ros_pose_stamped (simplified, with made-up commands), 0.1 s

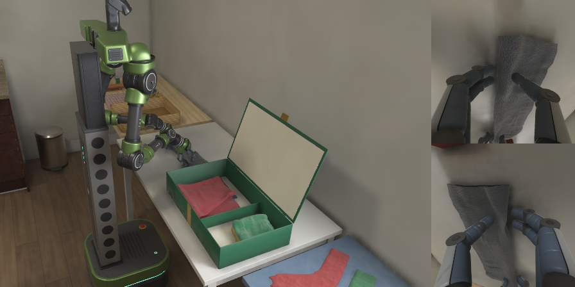R 394 -65 31, 28 3 -96, -96 -5 -28, 29, tips 0 -24 146, 12 22 147, -12 22 147. L 372 161 30, 27 3 -96, 95 12 27, 28, tips 0 23 145, 12 -22 147, -12 -22 147. Base. Camera -389 -1829 1185, 42 77 -47, 89 -46 5
right_pose: {position: {x: 0.3942, y: -0.0654, z: 0.0309}, orientation: {x: -0.719, y: 0.680, z: -0.094, w: 0.107}}
right_gripper: {position: 0.0292}
right_thumb: {thumb_x: 0.0000, thumb_y: -0.0241, thumb_z: 0.1456}
right_index: {index_x: 0.0115, index_y: 0.0223, index_z: 0.1468}
right_middle: {middle_x: -0.0115, middle_y: 0.0222, middle_z: 0.1468}
left_pose: {position: {x: 0.3719, y: 0.1609, z: 0.0299}, orientation: {x: 0.654, y: 0.743, z: 0.101, w: 0.094}}
left_gripper: {position: 0.0281}
left_thumb: {thumb_x: 0.0000, thumb_y: 0.0232, thumb_z: 0.1454}
left_index: {index_x: 0.0115, index_y: -0.0219, index_z: 0.1468}
left_middle: {middle_x: -0.0115, middle_y: -0.0221, middle_z: 0.1466}
base: {forward: 0.0000, left: 0.0000, turn_left: 0.000}

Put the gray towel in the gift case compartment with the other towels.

right_pose: {position: {x: 0.3811, y: -0.0661, z: 0.0299}, orientation: {x: -0.721, y: 0.683, z: -0.076, w: 0.088}}
right_gripper: {position: 0.0269}
right_thumb: {thumb_x: 0.0000, thumb_y: -0.0229, thumb_z: 0.1453}
right_index: {index_x: 0.0115, index_y: 0.0217, index_z: 0.1465}
right_middle: {middle_x: -0.0115, middle_y: 0.0217, middle_z: 0.1469}
left_pose: {position: {x: 0.3581, y: 0.1597, z: 0.0289}, orientation: {x: 0.657, y: 0.746, z: 0.081, w: 0.076}}
left_gripper: {position: 0.0261}
left_thumb: {thumb_x: 0.0000, thumb_y: 0.0226, thumb_z: 0.1455}
left_index: {index_x: 0.0115, index_y: -0.0214, index_z: 0.1467}
left_middle: {middle_x: -0.0115, middle_y: -0.0216, middle_z: 0.1468}
